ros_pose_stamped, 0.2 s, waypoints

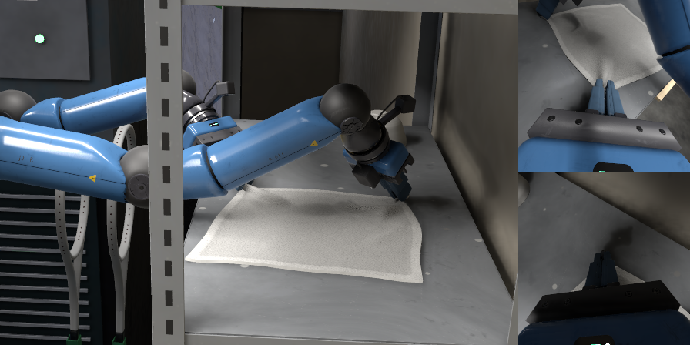R 680 -686 1393, 68 2 -74, 3 -100 0, 4. L 510 -486 1393, -1 -85 -53, -100 1 0, 7. Camera -360 -1473 1885, 64 69 -34, 74 -67 2
right_pose: {position: {x: 0.6796, y: -0.6858, z: 1.3933}, orientation: {x: -0.932, y: -0.013, z: -0.362, w: 0.003}}
right_gripper: {position: 0.0042}
left_pose: {position: {x: 0.5098, y: -0.4856, z: 1.3927}, orientation: {x: 0.614, y: -0.621, z: 0.343, w: 0.346}}
left_gripper: {position: 0.0074}

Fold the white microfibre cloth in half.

right_pose: {position: {x: 0.6854, y: -0.6797, z: 1.4106}, orientation: {x: -0.930, y: -0.011, z: -0.367, w: 0.005}}
right_gripper: {position: 0.0036}
left_pose: {position: {x: 0.5158, y: -0.4796, z: 1.4081}, orientation: {x: 0.616, y: -0.622, z: 0.339, w: 0.345}}
left_gripper: {position: 0.0075}
